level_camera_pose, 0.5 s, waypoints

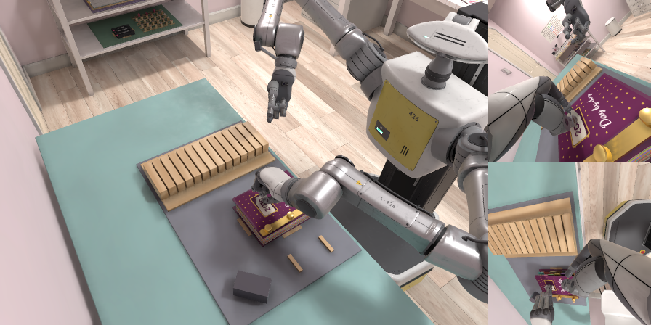R 79 696 801, -22 18 -96, 4 98 17, 0, tips 17 39 134, 17 63 135, 7 47 80, -11 43 71. L 57 784 580, -29 95 12, 47 25 -85, 0, tips 17 -42 133, 17 -61 136, 7 -48 68, -12 -47 60. Base. Camera 853, 0 75 67, 100 -1 0
R520674450478518404504598517000t500500500i500500500m500500500r500500500 L514696395471595512547525415000t500500500i500500500m500500500r500500500 B500500500

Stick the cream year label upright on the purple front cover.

L514695395477597503548514413000i499500500m500501500r500501500
